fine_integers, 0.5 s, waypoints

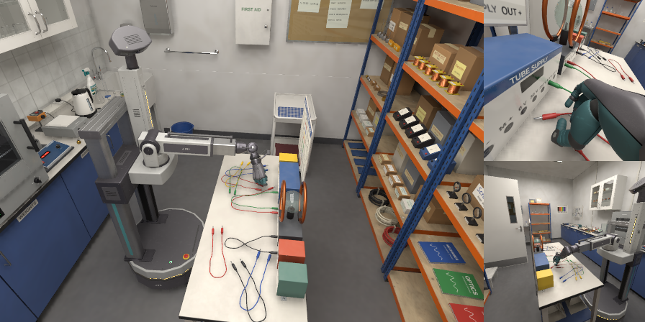R 733 -74 41, 41 0 -91, -1 -100 0, 10, tips 17 27 104, 18 67 105, 7 36 87, -9 31 79, -18 32 70. Base. Camera 650 -1371 1152, -4 81 -59, 100 6 1
73343,-7418,4149,30685,-193,6631,983,1726,2674,10390,1793,6730,10523,664,3584,8677,-871,3122,7861,-1810,3210,7002,0,0,0

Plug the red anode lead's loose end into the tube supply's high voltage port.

73869,-7544,3515,30911,1494,6957,366,1827,3275,10230,1910,6019,10305,670,3539,8414,-865,3087,7535,-1681,3199,6884,0,4,-1
